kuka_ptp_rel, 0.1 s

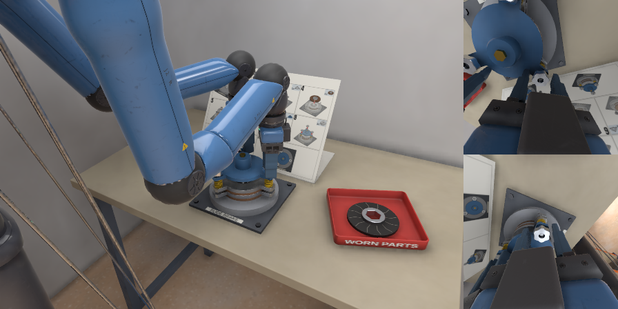R joints -4 3 104 0 -108 54, 449 -189 120, 0 0 -100, -77 -64 0, 45. L joints -34 25 75 0 -99 -166, 499 -68 121, 0 0 -100, 35 94 0, 45. Torso joints 830. Base. Camera -140 -574 586, 65 56 -52, 63 -77 -4

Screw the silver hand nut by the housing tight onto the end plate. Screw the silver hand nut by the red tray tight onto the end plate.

R: PTP_REL {A1 -0.02, A2 0.11, A3 -0.11, A4 -0.06, A5 -0.04, A6 -11.46}
L: PTP_REL {A1 0.00, A2 0.01, A3 -0.09, A4 -0.02, A5 0.05, A6 11.42}
